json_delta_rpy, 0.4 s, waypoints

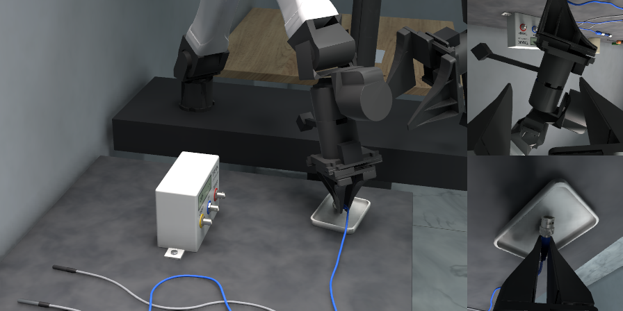R 317 6 24, 19 27 -95, -45 88 16, 8. L 248 73 158, 56 -75 -35, 77 63 -10, 75. Camera 1275 49 564, -88 -20 -44, -23 97 1

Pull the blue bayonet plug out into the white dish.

{"right": {"position": {"x": 0.0, "y": -0.1, "z": 0.0}, "grip": 0.00}, "left": {"position": {"x": 0.0, "y": -0.1, "z": 0.0}}}
